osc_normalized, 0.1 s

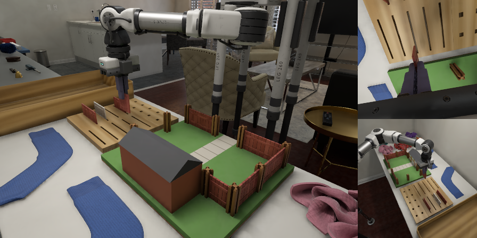R 746 -113 159, 0 0 -100, -100 9 0, 3. Base. Camera 1141 483 406, -67 -60 -43, -67 74 0

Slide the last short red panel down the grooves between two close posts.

[0.043, 0.142, 0.018, 0.000, 0.000, 0.000, 1.00, 0.000, 0.000, 0.000]
